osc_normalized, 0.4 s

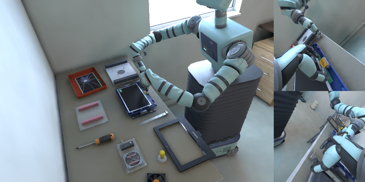R 516 -118 26, -1 5 -100, -16 99 5, 23, tips 14 15 90, 14 64 92, 5 36 62. L 551 52 39, -1 0 -100, -15 99 0, 23, tips 14 -14 91, 13 -64 92, 5 -36 62. Base. Camera 747 937 797, -12 -76 -64, -97 23 -8

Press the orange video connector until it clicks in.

[0.000, 0.000, 0.000, 0.000, 0.000, 0.000, 0.44, 0.000, 0.000, 0.000, 0.000, 0.000, 0.000, 0.000, 0.000, 0.000, -0.002, 0.000, 0.004, 0.004, -0.003, 0.004, 0.60, 0.000, -0.029, 0.000, 0.000, 0.032, 0.000, 0.000, 0.000, 0.000, 0.000, 0.000, 0.000]
